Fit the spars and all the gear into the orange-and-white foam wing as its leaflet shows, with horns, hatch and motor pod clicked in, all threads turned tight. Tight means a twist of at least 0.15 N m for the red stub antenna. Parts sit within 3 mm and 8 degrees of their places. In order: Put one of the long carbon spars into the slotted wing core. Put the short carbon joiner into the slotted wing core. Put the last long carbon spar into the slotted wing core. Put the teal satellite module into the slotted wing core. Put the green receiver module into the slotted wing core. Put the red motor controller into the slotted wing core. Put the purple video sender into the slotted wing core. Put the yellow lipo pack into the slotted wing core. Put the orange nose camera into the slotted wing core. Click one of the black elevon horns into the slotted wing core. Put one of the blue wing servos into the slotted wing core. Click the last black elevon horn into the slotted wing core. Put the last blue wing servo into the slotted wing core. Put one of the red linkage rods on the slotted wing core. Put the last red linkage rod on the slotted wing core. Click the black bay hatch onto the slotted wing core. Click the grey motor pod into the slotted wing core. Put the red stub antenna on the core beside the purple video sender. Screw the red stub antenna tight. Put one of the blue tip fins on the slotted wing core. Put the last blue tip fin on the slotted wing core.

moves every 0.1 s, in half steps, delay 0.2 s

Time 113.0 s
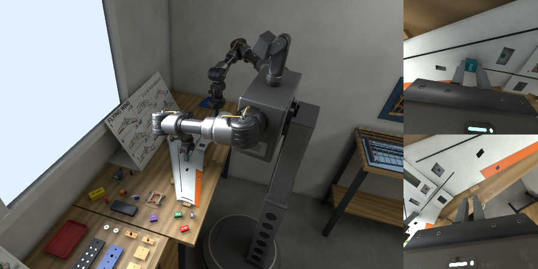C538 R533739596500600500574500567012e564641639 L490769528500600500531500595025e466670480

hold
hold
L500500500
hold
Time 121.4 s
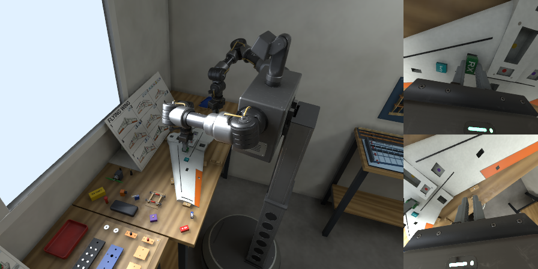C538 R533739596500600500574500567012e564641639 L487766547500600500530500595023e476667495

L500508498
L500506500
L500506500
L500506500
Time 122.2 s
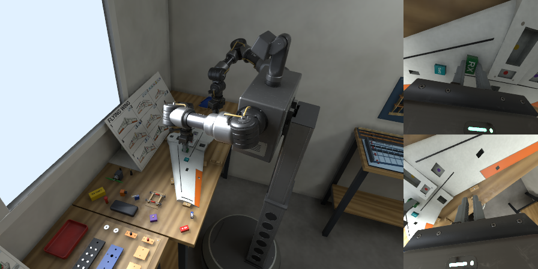C538 R533739596500600500574500567012e564641639 L487768547500600500530500595023e476669496

L500508500
hold
hold
hold
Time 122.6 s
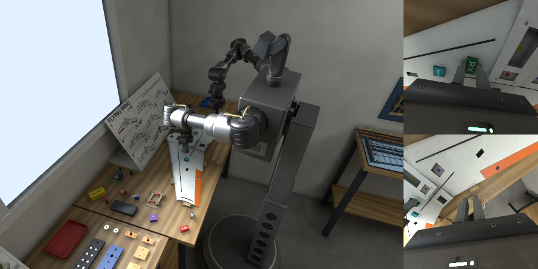C538 R533739596500600500574500567012e564641639 L487770547500600500530500595023e477670496

L500500500500500500510
hold
hold
hold
hold
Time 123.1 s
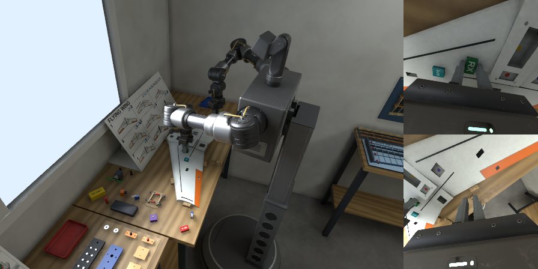C538 R533739596500600500574500567012e564641639 L487770547500600500530500595027e477670496

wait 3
L500496496
L500476482500498498500e480478486
L501456464500494496511
L502458432498488494500
L502472402498484492500
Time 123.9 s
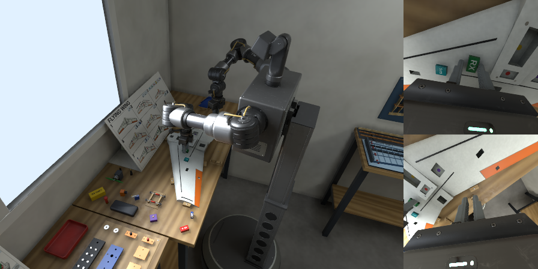C538 R533739596500600500574500567012e564641639 L487767545500600500529500596033e476669495

L503486384498484490500
L503492382498484490500
L503498382498484490500
L505498384498482490500
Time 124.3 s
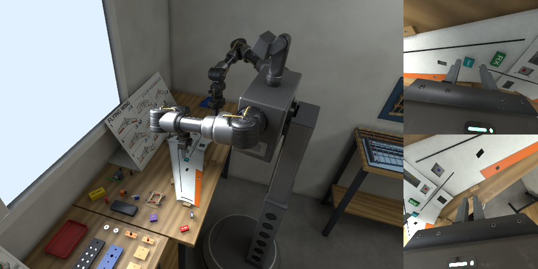C538 R533739596500600500574500567012e564641639 L487762529504600500521499598044e464665479

L505500382498482490500e471500389
L505500382498484490500
L503500384498484490500
L503500384498484490500
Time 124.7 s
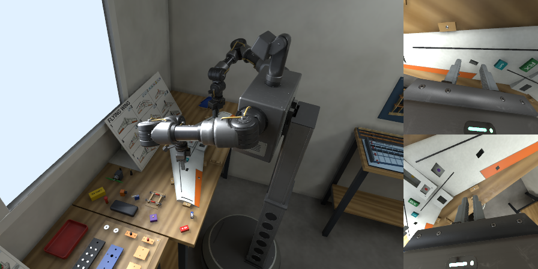C538 R533739596500600500574500567012e564641639 L487762506511599500509499600044e457666457

L503500384498482490500
L503500384500482490500
L503500386500484490500
L503500386500484490500
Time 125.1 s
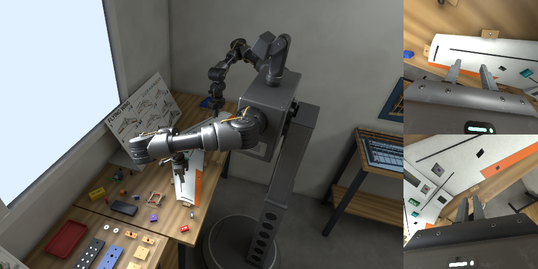C538 R533739596500600500574500567012e564641639 L487762480518598501496500600044e454666433

L505500386500484490500e535484373
L505500386500482490500e543478375
L503500386502482492500e553476377
L503502386502484492500
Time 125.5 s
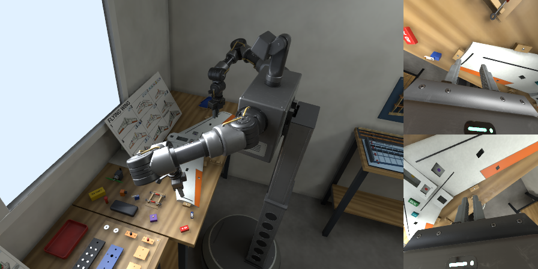C538 R533739596500600500574500567012e564641639 L488762458524597504485500599044e459664407

L505504386502484492500
L507510388502484492500
L508520394502484492500
L512528408502486492500
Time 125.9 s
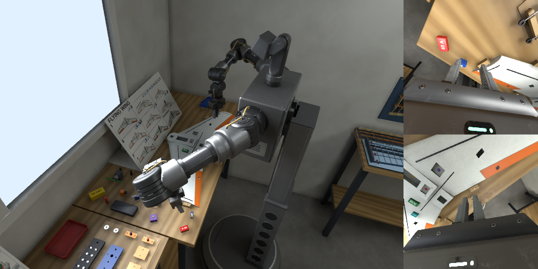C538 R533739596500600500574500567012e564641639 L488762438528596508474500597044e470660383

L515536436502488494500
L515540464502490496500
L510530484500494498500
hold
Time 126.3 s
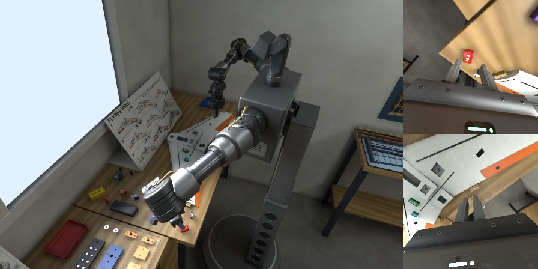C538 R533739596500600500574500567012e564641639 L490768419532594513464499593044e481658370

hold
hold
L506510504
L510522506
L512526506
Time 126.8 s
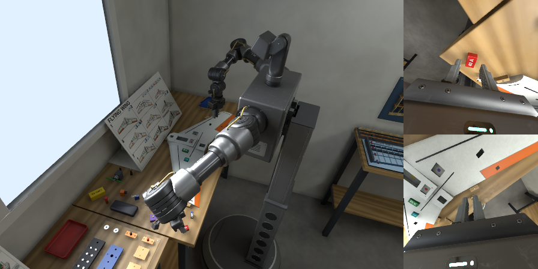C538 R533739596500600500574500567012e564641639 L491771418533593513462500593044e482660369

L508522504
L506512502
hold
hold
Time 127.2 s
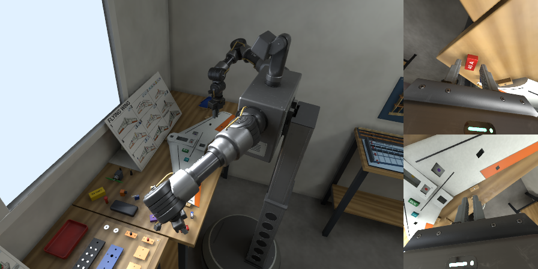C538 R533739596500600500574500567012e564641639 L493775419533593513462500593044e481663371

L500500500500500500460
L500500500500500498460
L500500500500500498460
L500500502500500500471
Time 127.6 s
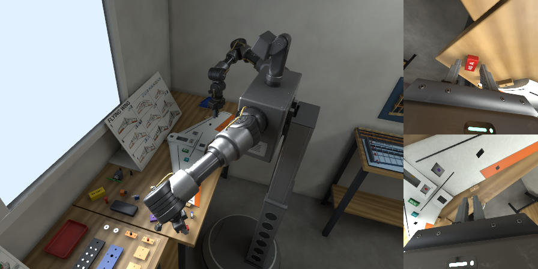C538 R533739596500600500574500567012e564641639 L494776419533594513462500593044e481663371

hold
L500500500
hold
hold
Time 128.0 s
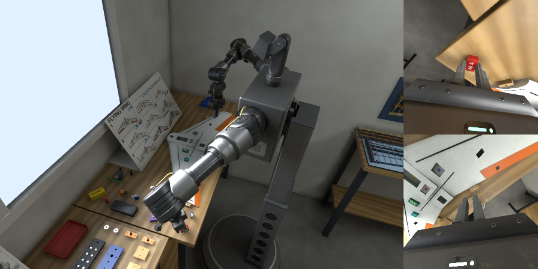C538 R533739596500600500574500567012e564641639 L493776419533593513462500593023e480663372

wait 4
L494468498500498500500
L490436502500494500500
L491420528500488500500
L499428558500486500500e492474502
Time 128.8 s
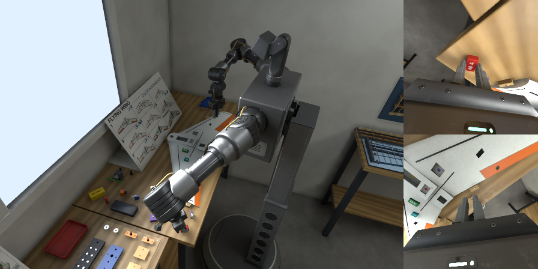C538 R533739596500600500574500567012e564641639 L493774419533593513462500592023e481662371

L502450590500484500500e465492531
L502472610500482498500
L501488620500480498500
L499494620500482500500
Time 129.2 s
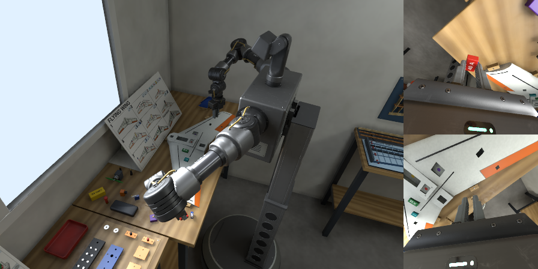C538 R533739596500600500574500567012e564641639 L492760428531594516454500589023e480657370

L503496618502482500500
L503498616502482500500
L503498616502482500500e452524595
L501500618500482500500e452518603
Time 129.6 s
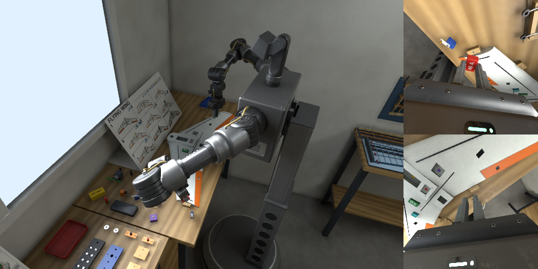C538 R532739596500600500574500567012e564641639 L493759452529593520443500582023e469662386

L499500618500482500500
L501500620500480500500
L503498618500480500500
L501498618502482500500
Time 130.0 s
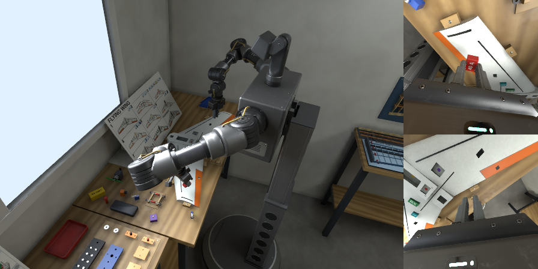C538 R533739596500600500574500567012e564641639 L493759475527593524433500574023e460667406

L501498616502482500500
L501500616500482500500e492512608
L501500618500482500500e497508612
L499500618500482502500e504508608
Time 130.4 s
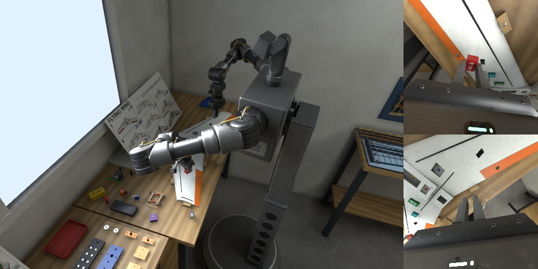C538 R533739596500600500574500567012e564641639 L494759499524593527424501565023e456671427

L501498618500482502500e510508604
L501498618502482502500e516506604
L501498616502482500500
L501500616500480500500
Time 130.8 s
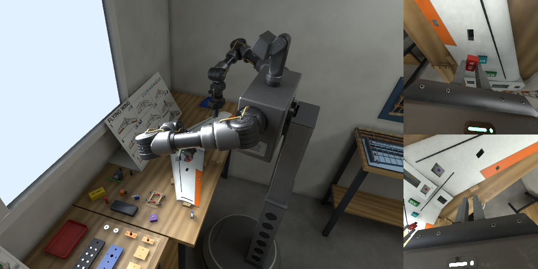C538 R533739596500600500574500567012e564641639 L494759520520593529417501556023e457673449

L501502616500480500500
L501504616500482502500
L502508610502484502500
L502512602502484502500
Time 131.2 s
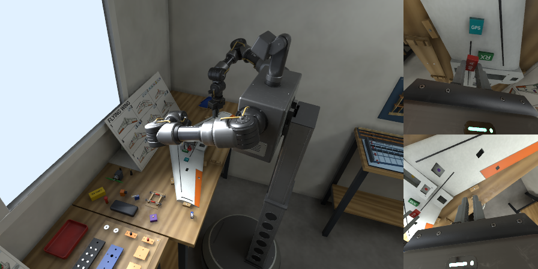C538 R533739596500600500574500567012e564641639 L495759543517593532410501545023e463675470

L500522580502486500500
L499526556500488500500
L497520528
hold
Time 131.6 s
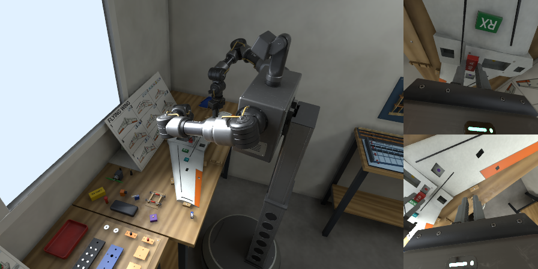C538 R533739596500600500574500567012e564641639 L496761565513593534406500534023e473677486

hold
hold
hold
L500504500
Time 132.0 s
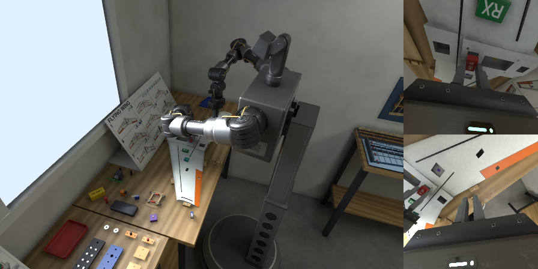C538 R533739596500600500574500567012e564641639 L496764570511593534405501530023e476678490

L500506500
L502508500
L502506498
L502506498
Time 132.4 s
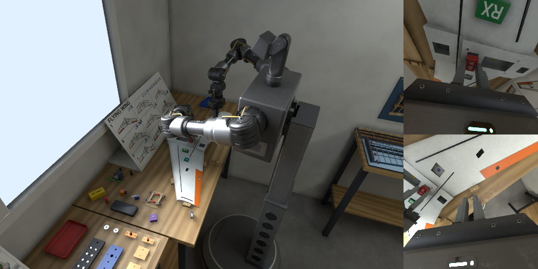C538 R533739596500600500574500567012e564641639 L496765570511593534405501531023e476679490

L500506500e500496502
L500508500
L500506502
L500506500
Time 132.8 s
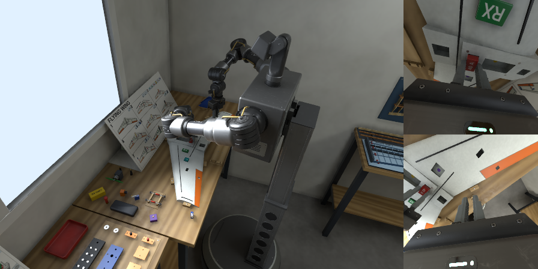C538 R533739596500600500574500567012e564641639 L496766570512593534405501531023e476679490

L500506500
hold
L500502498
hold
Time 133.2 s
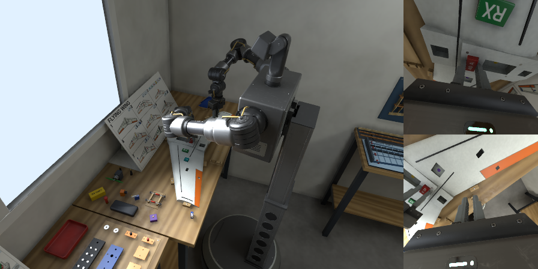C538 R533739596500600500574500567012e564641639 L496768570512593534405501531023e477679490

hold
hold
L500500500500500500510
hold
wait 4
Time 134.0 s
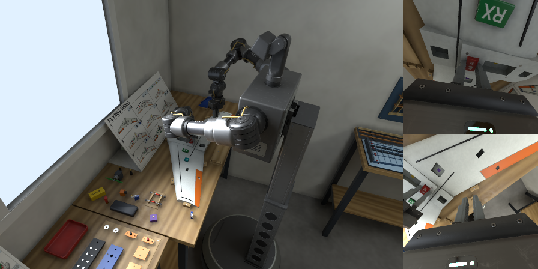C538 R533739596500600500574500567012e564641639 L496768570511593534405501531023e477680490

hold
hold
L494476480500504502500
L489458456498510502521
L478456425496516502500
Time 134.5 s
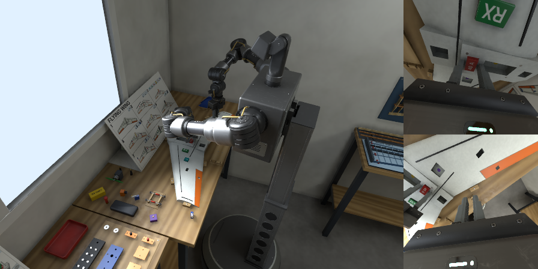C538 R533739596500600500574500567012e564641639 L496768570511593534405501531033e477680490

L474472403494520502500
L471484389492524502500
L471492385490524504500e456472423
L471498387492524504500e462474425
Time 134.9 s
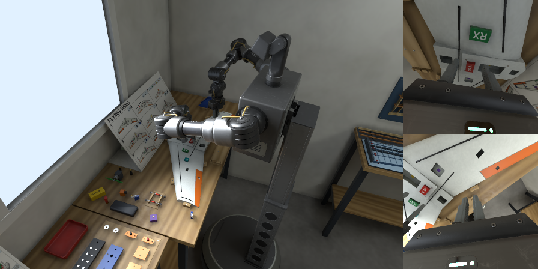C538 R533739596500600500574500567012e564641639 L492761557513594531408499539054e468675480

L471500387492524504500e466474421
L471500385492524504500
L471500385492524504500
L469502385492524504500
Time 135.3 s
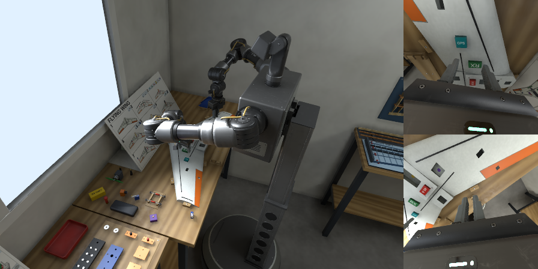C538 R533739596500600500574500567012e564641639 L486760535514596524416499554054e459670465

L469502387492524504500
L469500389494524506500
L471500389494522506500e490474420
L471500389494522506500
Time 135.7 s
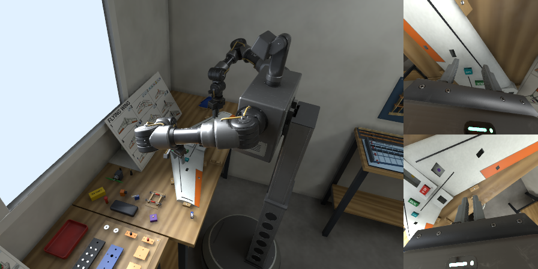C538 R533739596500600500574500567012e564641639 L480760515515597517424500565054e455666448

L469500387494524506500
L469500387494524506500
L469500389494522506500
L469500387494522506500
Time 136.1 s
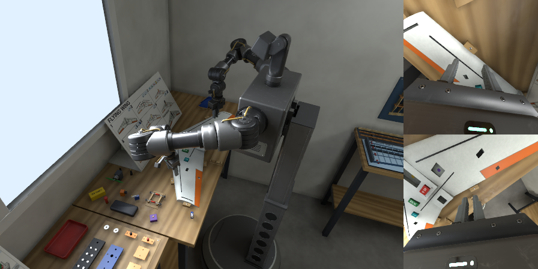C538 R533739596500600500574500567012e564641639 L473760491512599511437499578054e453661431

L469500389494524508500e516478418
L469502389494524508500e520478418
L469502389496524508500e524476421
L469506389496522508500e530484417
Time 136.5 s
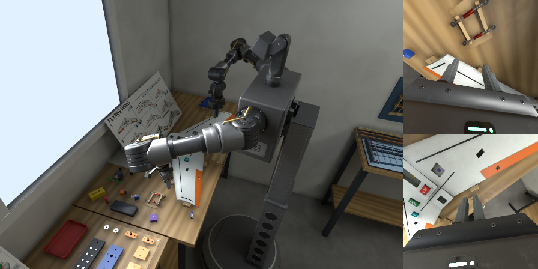C538 R533739596500600500574500567012e564641639 L466760468509599505451500587054e456658413

L468508391496522508500e534490421
L470516395496522508500e536496427
L472524407498520506500e533500439
L480534432498516506500
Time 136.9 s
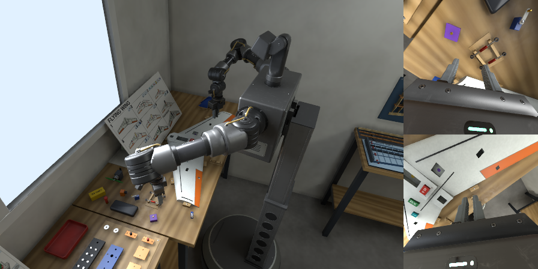C538 R533739596500600500574500567012e564641639 L460761447504600502465500594054e461654397

L487538456498514506500
L494526480
hold
hold
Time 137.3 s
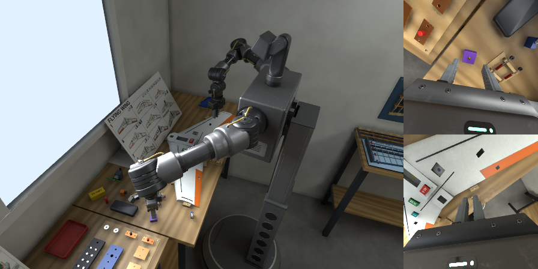C538 R533739596500600500574500567012e564641639 L455767432501600500477500597054e466656388

hold
hold
L500518502
L502536502500498500500
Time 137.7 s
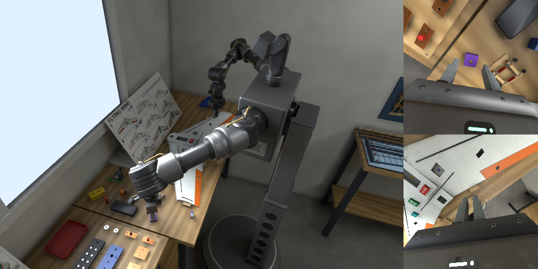C538 R533739596500600500574500567012e564641639 L455768431500600500478500598054e466657388

L502542502
L500532500
L500518500
hold
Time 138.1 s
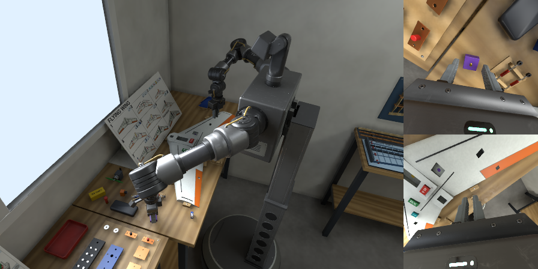C538 R533739596500600500574500567012e564641639 L455774431500600500477500597054e466660390

hold
L502500500500500500460
L500500500500500500460
L500500500500500500460
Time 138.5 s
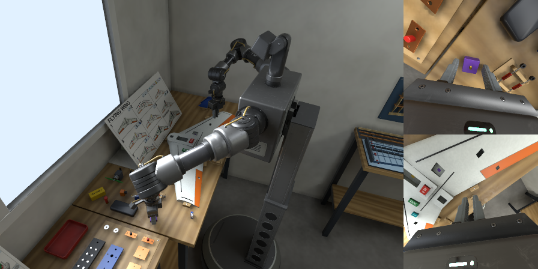C538 R533739596500600500574500567012e564641639 L455776431500600500477500597054e465661391

L500500500500500500466
hold
hold
L500468502500498500500
L500434508500494500500
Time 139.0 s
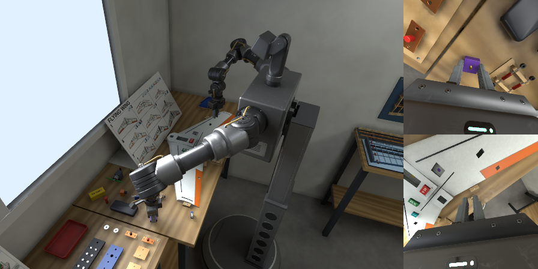C538 R533739596500600500574500567012e564641639 L455776432500600500477500597033e465661391

L497410528500490500500e494450496
L499412552500486500500e482454522
L496434582500486500500
L494462604500486498500
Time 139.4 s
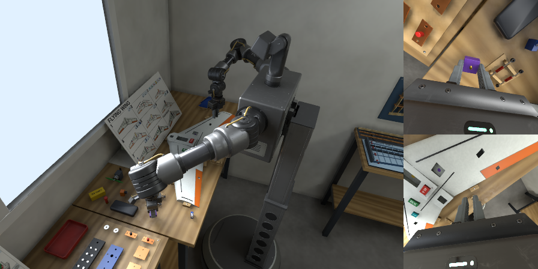C538 R533739596500600500574500567012e564641639 L455766434500600500474500597033e466656388

L494488610500486498500
L494502602500486500500
L496514582500488500500
L499520558500492500500
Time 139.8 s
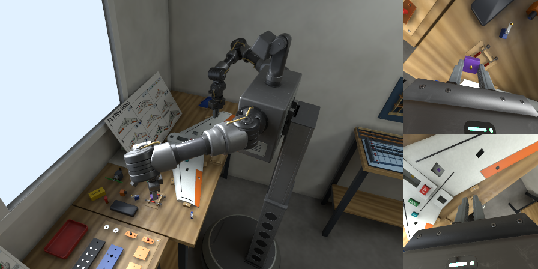C538 R533739596500600500574500567012e564641639 L454756452500600500464500593033e459652402

L499514530
L500506512
hold
hold
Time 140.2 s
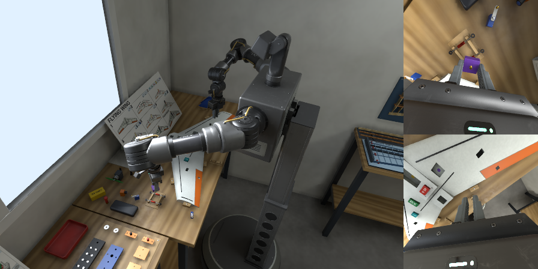C538 R533739596500600500574500567012e564641639 L454759464500600500459500591033e455656414

hold
B500500497
B500500490
B500500479
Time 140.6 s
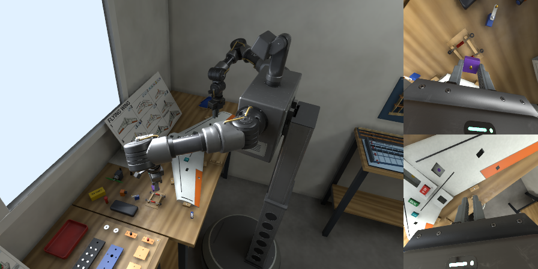C538 R533739596500600500574500567012e564641639 L454760465500600500459500591033e455656414

B500500468
L502498504 B500500458
R504500504 B500500449
R504500502 B500500440
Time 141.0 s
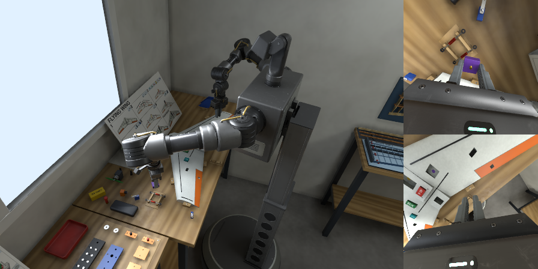C538 R539739599500600500578500563012e572641641 L452760472500600500464500593033e451656422

L500500502 B500500433
B500500427
R502500500 B500500423
L502498502 B500500421
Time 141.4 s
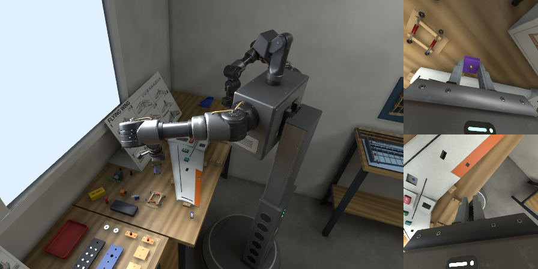C538 R559739607500600500587500549012e599641642 L452760496500600500480500598033e442656447

B500500420
B500500421
B500500421
B500500425
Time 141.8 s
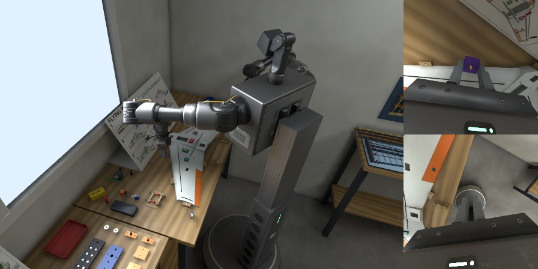C538 R588739611500600500596500527012e635641635 L458760529500600500504500600033e437656483

L500500498 B500500429
B500500436
B500500443
L498500498 B500500453
